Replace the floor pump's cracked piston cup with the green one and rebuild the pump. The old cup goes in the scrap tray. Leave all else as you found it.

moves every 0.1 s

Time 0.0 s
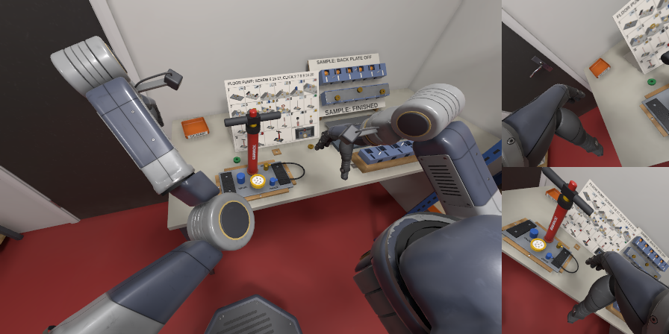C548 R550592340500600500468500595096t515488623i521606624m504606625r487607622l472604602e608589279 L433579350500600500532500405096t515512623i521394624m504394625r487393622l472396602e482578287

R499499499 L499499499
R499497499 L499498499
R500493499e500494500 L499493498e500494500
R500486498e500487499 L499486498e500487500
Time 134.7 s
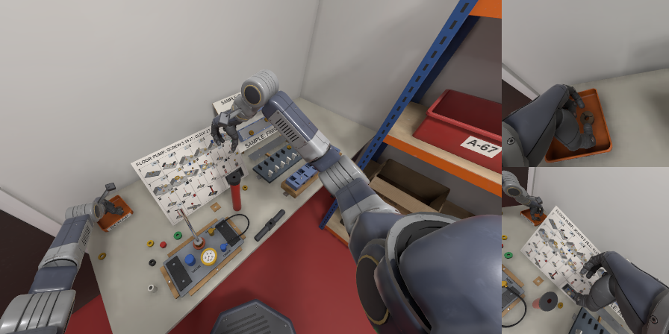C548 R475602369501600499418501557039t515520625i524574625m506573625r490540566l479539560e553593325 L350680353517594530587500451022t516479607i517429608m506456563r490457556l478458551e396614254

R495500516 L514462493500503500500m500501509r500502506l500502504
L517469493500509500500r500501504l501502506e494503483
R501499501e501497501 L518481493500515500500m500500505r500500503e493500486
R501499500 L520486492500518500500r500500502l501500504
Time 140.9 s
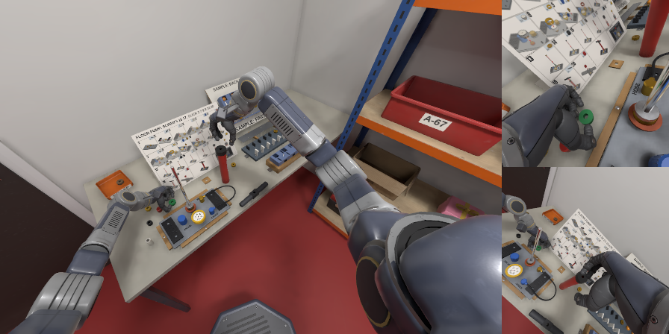C548 R473602373500600500418500558039t515520625i524574625m506573625r490540566l479539560e552591326 L406686363534594503508500400024t516480607i517426607m506457574r490460566l478461559e405615263

hold
hold
Lt501495499i500504500
Li500505500
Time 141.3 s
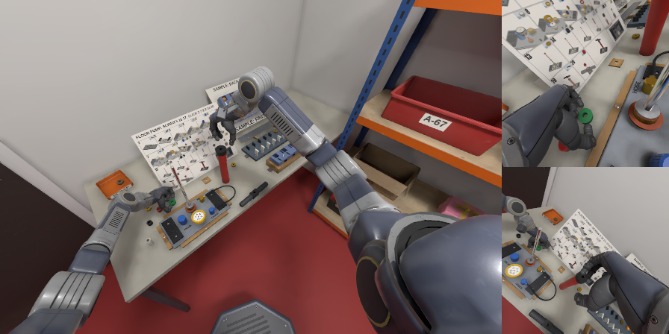C548 R473602374500600500418500558039t515520625i524574625m506573625r490540566l479539560e552591326 L406687363534594503508500400021t516478606i517428607m506457574r490460566l478461559e405615263

L501499499t501495500
Li501505500
Li501505500
Lt500501500i500502500
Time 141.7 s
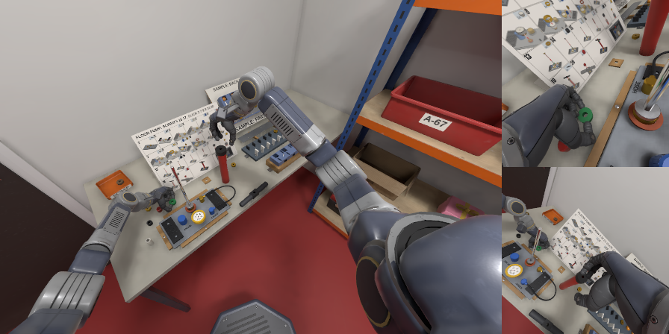C548 R473602373500600500418500558039t515520625i524574625m506573625r490540566l479539560e552591326 L406687363534594503508500400016t517475607i518433608m506457574r490460566l478461559e405615263

Lt500500499i500501499r500500499
Lt500496498i500503498m500500497r500500497l501500498
L500497499t501493497i501506497
L500487499m500500497r500500497l501499497e492496497
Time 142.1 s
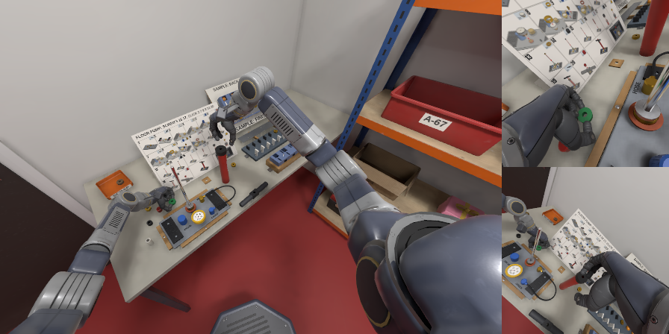C548 R473602373500600500418500558039t515520625i524574625m506573625r490540566l479539560e552591326 L406686363534594503508500400015t517474606i517433607m506457571r490460563l479461558e405615263

L501474499t501493498i501508498m500500497r500500497
L501461498m500500497l501500498
L501452496m500500497r500500497l500500498
L501449495500498500500m500500497l500500498
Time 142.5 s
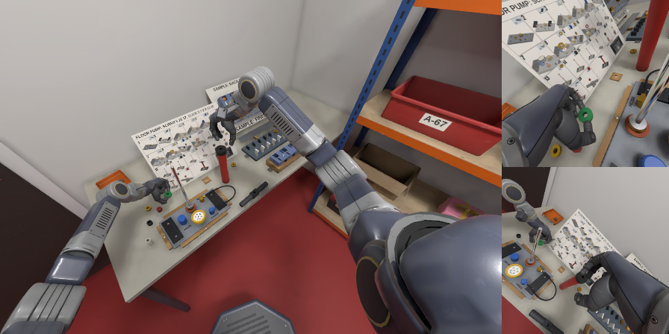C548 R473602373500600500418500557039t515520625i524574625m506573625r490540566l479539560e552591326 L406668362534594503509501400014t518474606i517433608m506456568r490460560l479460555e399614258

L501449494500496500500
L502450492499494500500m500500497r500499497l500499498e486492492
L502450491499493500500e486490493
L502449490500493500500e488490496
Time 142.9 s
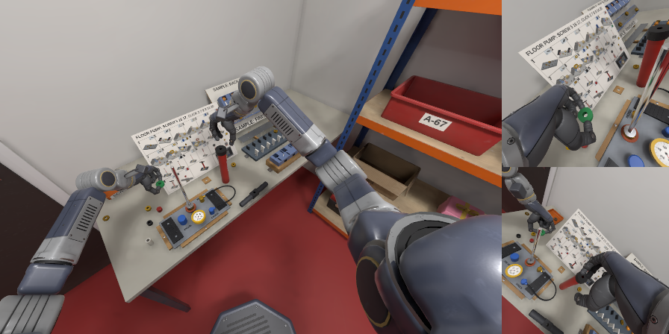C548 R473602374500600500418500557039t515520625i524574625m506573625r490540566l479539560e552591326 L407649360533594506517500401014t518474606i517433608m506456565r490459558l478459553e393611253

L502449490500493500500m500499498r500499499l500499498e489489498
L503449490500493499500e489487502
L504450490499493499500
L508451490499492500500r499499499
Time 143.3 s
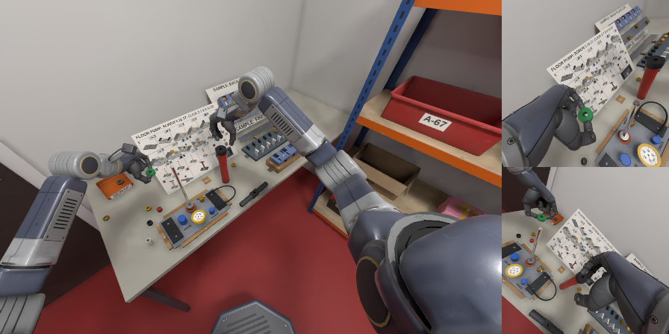C548 R473602374500600500418500557039t515520625i524574625m506573625r490540566l479539560e552591326 L408624355532594510530500405015t518474606i517433608m506455563r490458557l478458551e388606252

L514455490500492500500
L525469490
L533484491e501495509
L529494494
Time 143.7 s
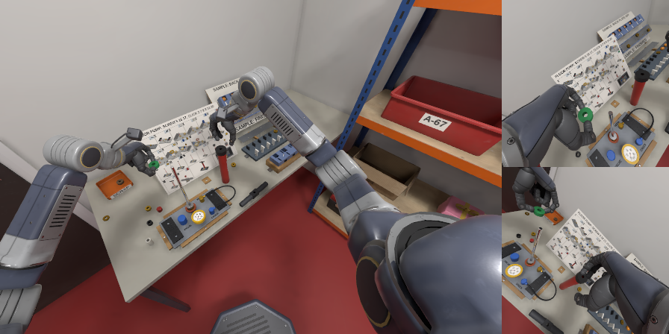C548 R473602374500600500418500557039t515520625i524574625m506573625r490540566l479539560e552591327 L419613352532594512535500406015t518474606i517433608m506455563r490458556l478458551e387603255

L521499496
L512501498
hold
hold
hold
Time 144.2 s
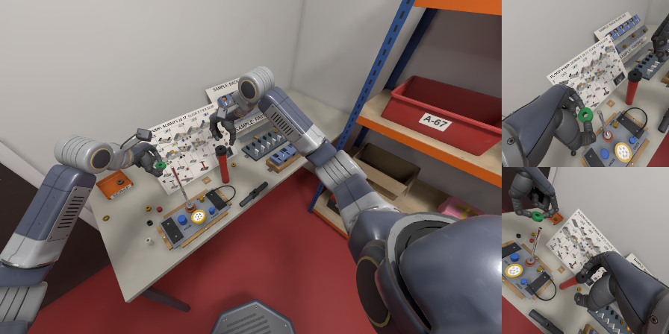C548 R473602374500600500418500558039t515520625i524574625m506573625r490540566l479539560e552591326 L423613351532594512535500406015t518474606i517433608m506455563r490458556l478458551e388603257

L507500502
L515501505
L517501505
L514502504
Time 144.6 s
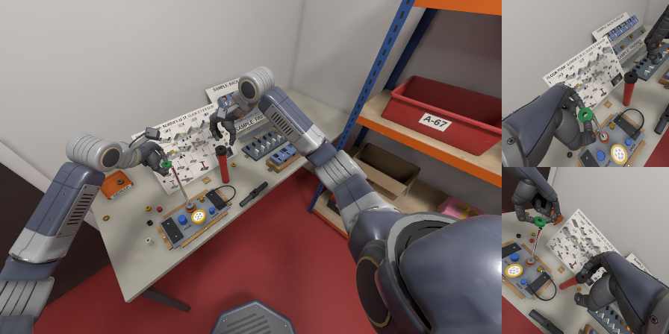C548 R473602374500600500418500558039t515520625i524574625m506573625r490540566l479539560e552591326 L428613353532594512535500406015t518474606i517433608m506455563r490458556l478458551e389603260

L508503502t499493498r500499500
L503504500
L501505499
L501505498
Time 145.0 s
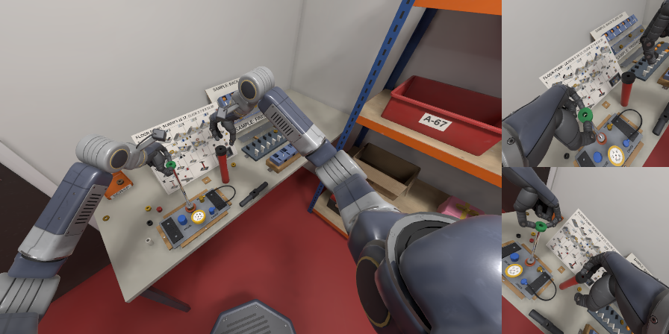C548 R473602374500600500418500558039t515520625i524574625m506573625r490540566l479539560e552591326 L430615354532594512535500406015t517474607i517433608m506455563r490457556l478458551e391604260

L501503498
hold
hold
L500512499e500503497
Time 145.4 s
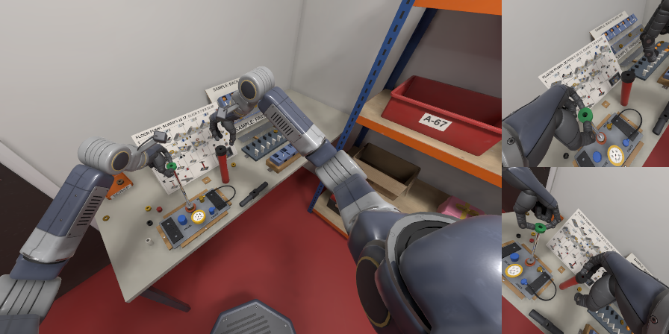C548 R473602374500600500418500557039t515520625i524574625m506573625r490540566l479539560e552591326 L430616354532594512535500406015t517474607i517433608m506455563r490457556l478458551e391605260

L500526499
L500539499
L500547499
L500551499e512520484
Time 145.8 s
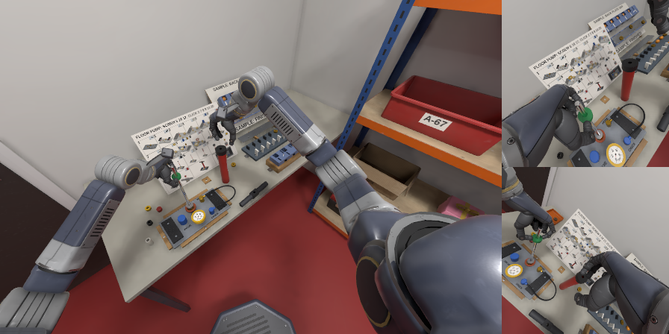C548 R473601374500600500418500558039t515520625i524574625m506573625r490540566l479539560e552591327 L430632354532594512535500406015t517474607i517433608m506455563r490457556l478458551e394612254

L500551499e512517485
L501551499e513516487
L501551499e513515490
L500549499e512513492
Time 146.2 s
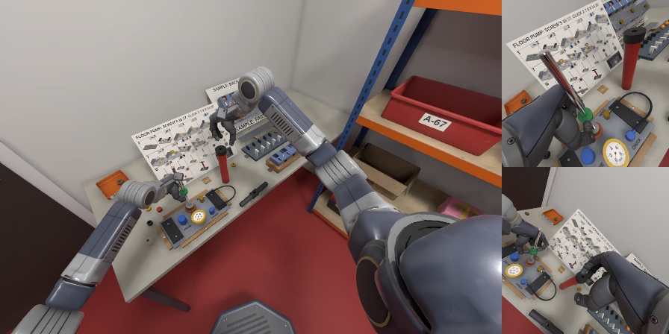C548 R473602374500600500418500558039t515520625i524574625m506573625r490540566l479539560e552591326 L430655354532594512534500406015t517474607i517433608m506455563r490457556l478458551e399619248

L500545499e511510495
L500535499e509506497
L500525498e507504499
L500518497e504503499
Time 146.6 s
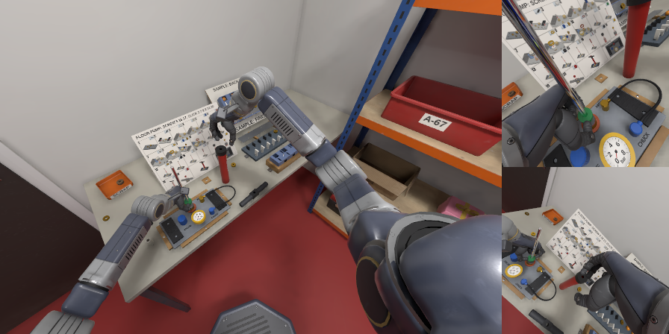C548 R473602374500600500418500558039t515520625i524574625m506573625r490540566l479539560e552591326 L430671354532594512534500406015t517474607i517433608m506455563r490457556l478458551e403623246

L500513497
hold
L500501499
L500499499
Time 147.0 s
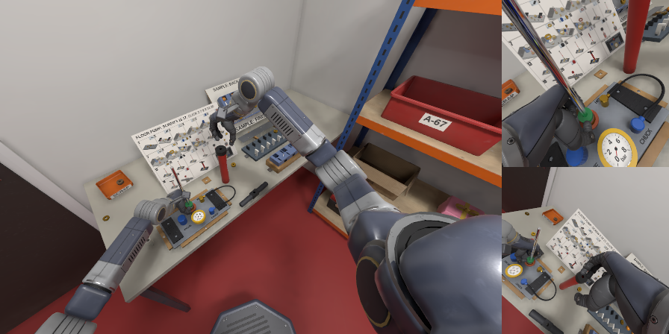C548 R473602374500600500418500557039t515520625i524574625m506573625r490540566l479539560e552591326 L430676353532594512535500406015t517474607i517433608m506455563r490457556l478458551e404624245

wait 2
Lt500495498i501506497
L500498499t500498499i500502499
Lt500501500i500499500
L499496499t500503500i500498500
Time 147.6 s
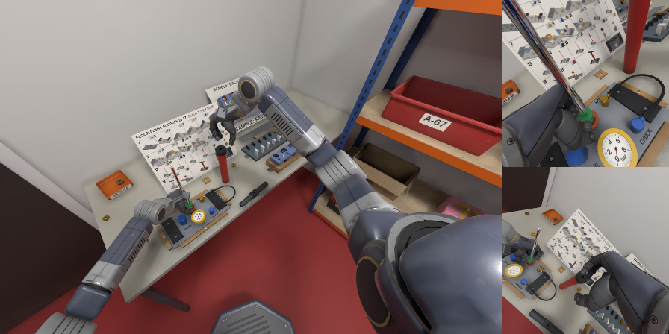C548 R473602374500600500418500558039t515520625i524574625m506573625r490540566l479539560e552591326 L430675353532594512535500406015t517474607i517432608m506455563r490457556l478458551e404624245

L495492497t500504500i500497500
L488487495t499505500i499496500
L477484490i499495500m500501505r500502503l500502504
L467484487500499500500t500502500m500502507r500501503l500501503
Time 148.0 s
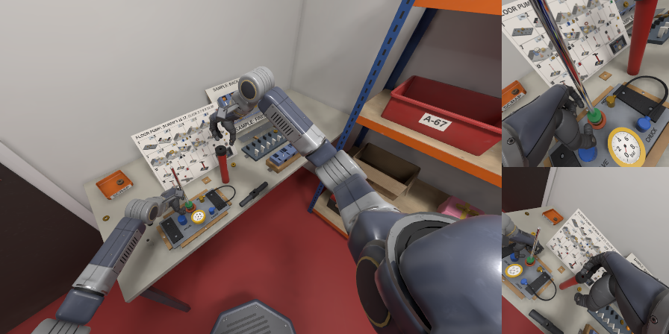C548 R473602374500600500418500558039t515520625i524574625m506573625r490540566l479539560e552591326 L424670351532594512535500406023t516479607i517428608m506456564r490457557l478459551e402623242

L460488487500496500500m500501509r500502507l501502506e488495487
L456494489500493500500m500500506r500500504l501500503e489495489
L453498491500491500500m500499504r500500504l500500503
L451501493500489500500r500500502l500500502
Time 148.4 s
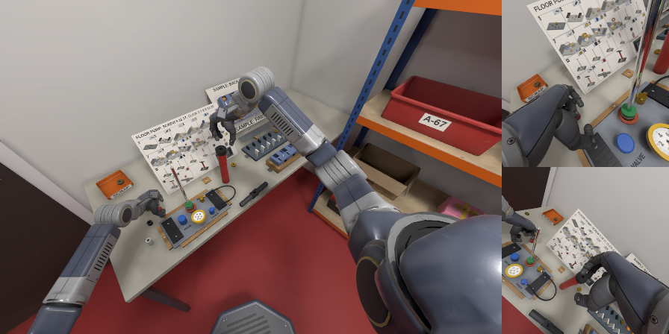C548 R473602374500600500418500557039t515520625i524574625m506573625r490540566l479539560e552591327 L405667347530594515544500410024t517480607i516426608m506457573r490459563l478460557e398622236

L451502493500488500500r500500502
L451502493500488500500m500500501e492494498
L450501493500488500500r500501501l501500501e490493500
L451501493500488500500r500501501e491493502
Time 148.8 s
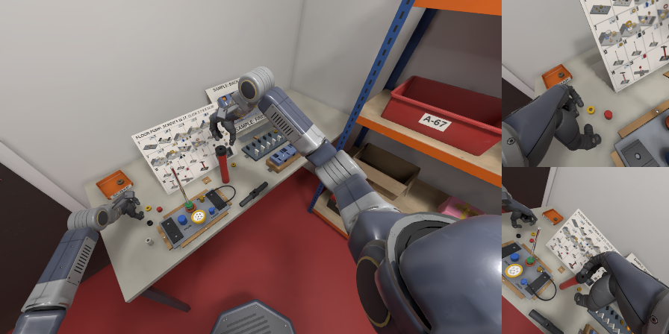C548 R473602374500600500418500558039t515520625i524574625m506573625r490540566l479539560e552591327 L385668345528594520557500418024t517480607i516426608m506456574r490459565l478460558e395620234

L452502493500488500500e492493503
L451502493500488501500r500500501l500501501e492492505
L451502493500488501500e491491507
L452501494500488501500e491490509
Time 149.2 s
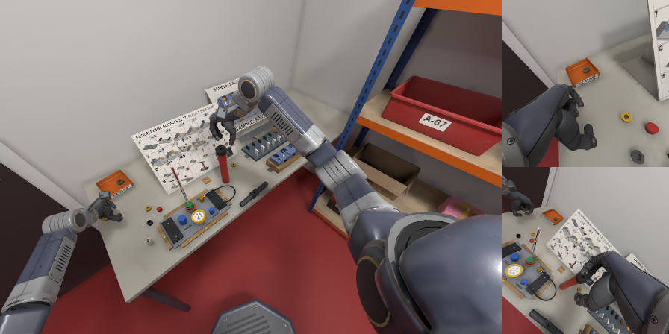C548 R473602374500600500418500558039t515520625i524574625m506573625r490540566l479539560e552591327 L360670342524594525573500431024t517480607i516426608m506456574r490460566l479461560e392617236

L454502494500487500500e492490511
L458505494500487500500e494490513
L467512497500490501500e496491516
L478520500500495501500
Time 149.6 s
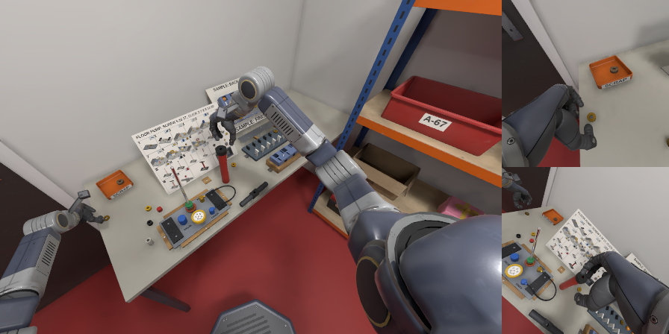C548 R473602374500600500418500558039t515520625i524574625m506573625r490540566l479539560e552591327 L342673340519594529584500445024t517480607i516426608m506456574r490460566l479461560e389612241

L490522501
L498517502
L501509501
hold
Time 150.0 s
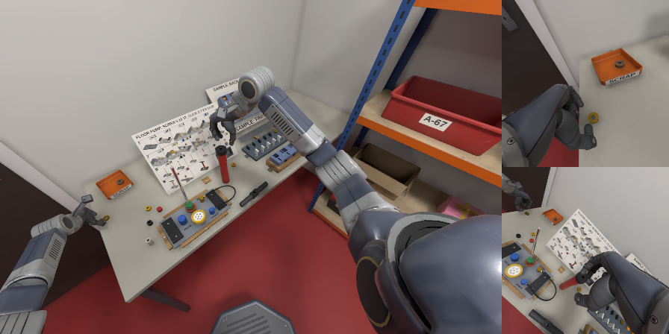C548 R473602374500600500418500558039t515520625i524574625m506573625r490540566l479539560e552591326 L339680341519594529584500446024t517480607i516426608m506456574r490460566l479461560e390611246

L502499499
hold
hold
hold
hold
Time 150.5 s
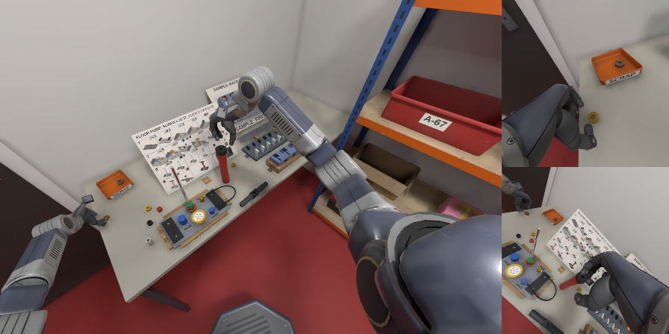C548 R473602374500600500418500557039t515520625i524574625m506573625r490540566l479539560e552591327 L339681341518594529584500446024t517480607i516426608m506456574r490460566l479461560e390612246

L502498499
hold
L502499499
hold
hold
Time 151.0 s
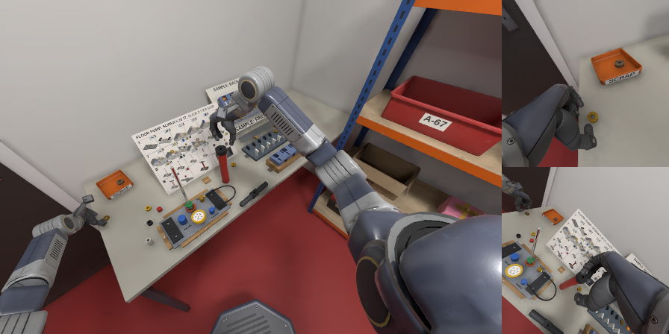C548 R473602374500600500418500558039t515520625i524574625m506573625r490540566l479539560e552591327 L339681341518594529584500446024t517480607i516426608m506456574r490460566l479461560e390612246

L503505504t500498499i500502499
L505511508t500495499i501504499m500500498r500500498l500499499
L505513507t500498500i500501500m501500500r500501500l501500500
L502512503t500496499i500503499m500500499r500500499l501500499
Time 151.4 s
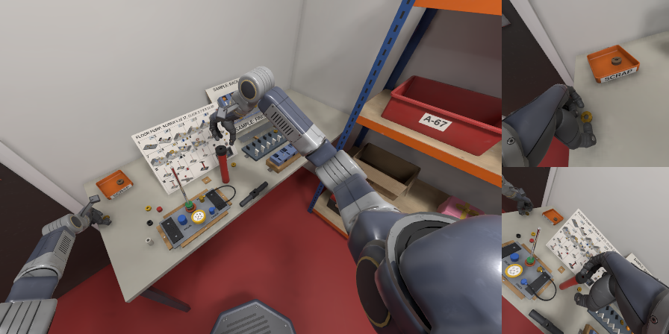C548 R473602374500600500418500558039t515520625i524574625m506573625r490540566l479539560e552591326 L341686344519594528584500446019t517477606i517428607m507456573r490460565l479461559e391611251

L501506500t500501500i500501500m500500501r500500501l501500500
Lt500498499i500504499m500500499r500499499l500500499
Lt500502501i500499501m500500501r500500501l500500501
hold
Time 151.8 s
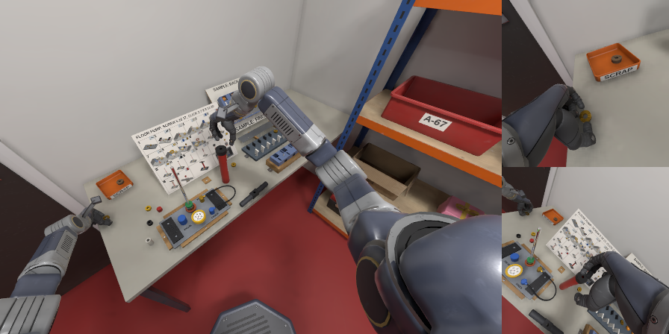C548 R473602374500600500418500558039t515520625i524574625m506573625r490540566l479539560e552591327 L340687344518594529584500446018t517476606i517430607m506457574r490460566l479461559e392611253

hold
hold
Lt501495500i501505500
hold
Li500505500
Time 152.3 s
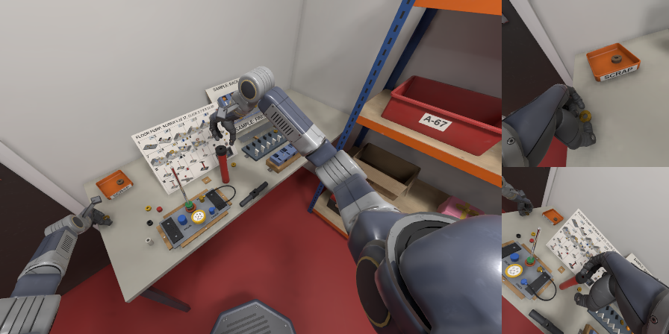C548 R473602374500600500418500558039t515520625i524574625m506573625r490540566l479539560e552591326 L340687344518594529584500446015t517474607i518433608m506456574r490460566l479461560e392611252

Li500505500
Lt500499500i500505500
Lt500499500i501505500
Lt500497500i501505500
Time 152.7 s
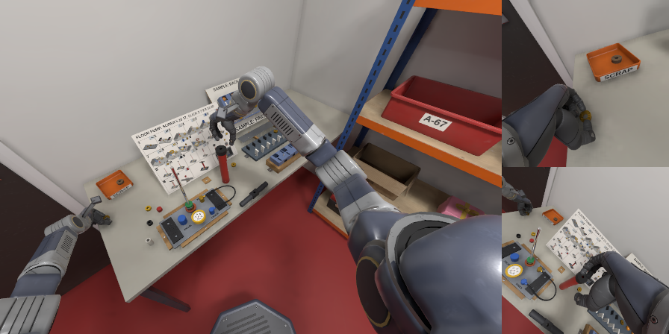C548 R473602374500600500418500558039t515520625i524574625m506573625r490540566l479539560e552591327 L340687344518594529584500446010t518472607i518438608m506456574r490460566l479461560e392611252

Lt500499499i500502499l500500499
Lt500496498i500504498m500500498r500500498l500500498
Li501504497m500500497r500500497l501500497
L502493499t500493498i501507497m500500497
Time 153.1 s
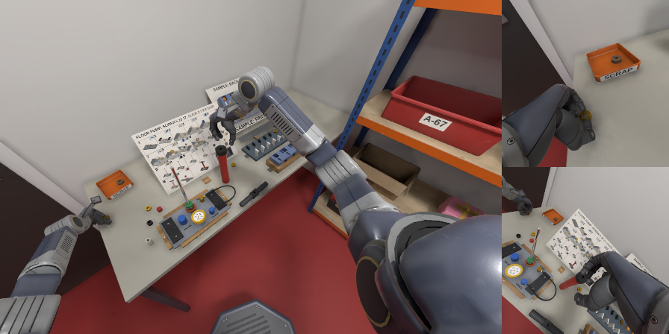C548 R473602374500600500418500558039t515520625i524574625m506573625r490540566l479539560e552591327 L340687344518594529584500446009t518471607i518437608m506456572r490460564l479461558e392611252

L502481499t500493497i501508496m500500497r500500497l501500497
L503467498i501509496m500500497r500500497
L506456498t500492496m500500497l500500498
L513453499500502500500i502510496m500500497r500500497l500500498e490496482
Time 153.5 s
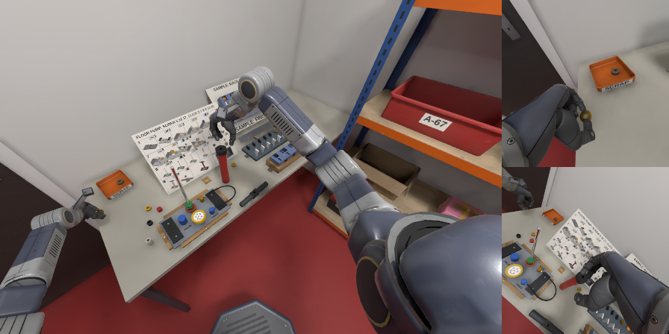C548 R473602374500600500418500557039t515520625i524574625m506573625r490540566l479539560e552591327 L342671344518594529584500446009t518471607i518437608m506456568r490460561l479461555e389611245

L522455501500506500500
L530459502500509500500i502510495m500500497r500499497l500499498
L536464502500511499500
L540466502500512499500m500500497r500499498l500499498
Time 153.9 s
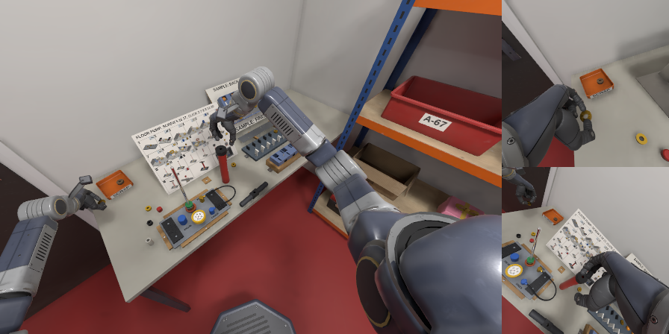C548 R473602374500600500418500557039t515520625i524574625m506573625r490540566l479539560e552591327 L355655345522594527577501436009t518471607i518437609m507456565r490459558l479460553e387611238

L542466502500512499500e496496496
L542467502499512500500e494494499
L541467502500512500500m500499499r499499499l500499499e494493503
L541467503500512499500
